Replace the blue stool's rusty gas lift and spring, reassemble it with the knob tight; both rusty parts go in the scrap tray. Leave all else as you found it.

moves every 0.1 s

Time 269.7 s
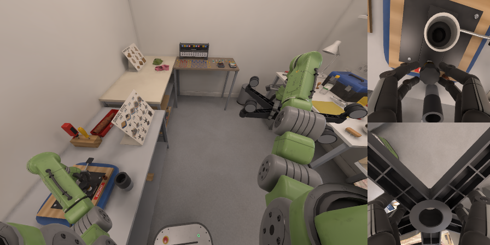C546 R621609377500600500543500590118t517436645i518570644m482545646r482460646e584568311 L364673301500600499486501599039t518528646i518473646m482472647r482528646e421633254

Ri498420490m499428458r499568461 L499499499500491500500r500500501
Ri498420490m499428458r499568461 L499499499500470500500r500499500
Ri498420490m499428458r499568461 L499500498500451500500
Ri498420490m499428458r499568461 L499500498500443500500
Ri498420490m499428458r499568461 L499500498500442500500
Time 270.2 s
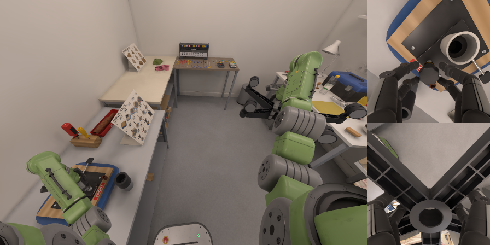C546 R621610376500600500543500590118t517436645i518570644m482545646r482460646e584568311 L364673301501600499433501574038t519527646i518473646m482473647r482527646e421630254

Ri498420490m499428458r499568461 L499500498500442500500
Ri498420490m499428458r499568461 L499500499501441501500
Ri498420490m499428458r499568461 L499500499501441501500
Ri498420490m499428458r499568461 L499500498500442500500
Ri498420490m499428458r499568461 L499500498500442499500e500494501
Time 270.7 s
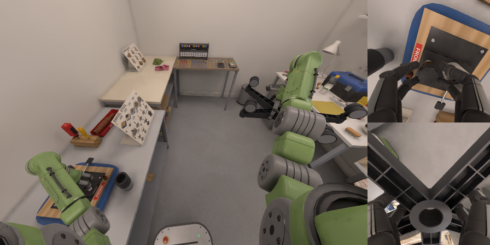C546 R621610377500600500543500590118t517436645i518570644m482545646r482460646e584568311 L364673301500600500406500467038t519527646i518473646m482473647r482527646e422626253

Ri498420490m499428458r499568461 L499500498500442500500
Ri498420490m499428458r499568461 L498500499500442500500
Ri498420490m499428458r499568461 L498500499500442500500
Ri498420490m499428458r499568461 L499500498500442500500
Ri498420490m499428458r499568461 L499500498501442500500
